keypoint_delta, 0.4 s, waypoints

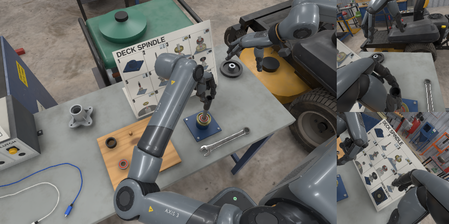R 267 575 566, -1 100 1, -83 -1 55, 96, tips 17 -13 122, 29 106 123, 6 107 125, -18 107 121. L 131 623 440, 31 90 -31, -56 -9 -82, 8, tips 17 -30 123, 25 -62 125, 6 -45 64, -14 -43 56. Base. Camera 822, -1 85 52, 100 1 0

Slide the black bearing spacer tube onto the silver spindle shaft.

R500500500 L500551499505500506496499494t503486496i499515495m500500500r500500500 B500500500
